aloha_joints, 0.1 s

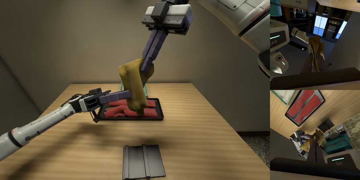R joints 109 13 -71 51 126 -114 -73, 458 -26 330, -33 41 -85, -76 -65 -2, 3. L joints 53 39 -61 86 -3 67 102, 439 20 247, -23 -88 40, 87 -38 -33, 21. Torso joints 316. Base. Head 0 34. Camera 158 0 453, 82 0 -57, 0 -100 0
[0.919, 0.685, -1.057, 1.504, -0.051, 1.175, 1.780, 0.16, 1.911, 0.219, -1.231, 0.883, 2.200, -1.987, -1.276, 0.02, 0.316, 0.000, 0.000, 0.000, 0.000, 0.601]

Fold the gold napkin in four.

[0.910, 0.681, -1.062, 1.499, -0.055, 1.186, 1.772, 0.19, 1.911, 0.219, -1.231, 0.883, 2.200, -1.987, -1.276, 0.04, 0.316, 0.000, 0.000, 0.000, 0.001, 0.603]
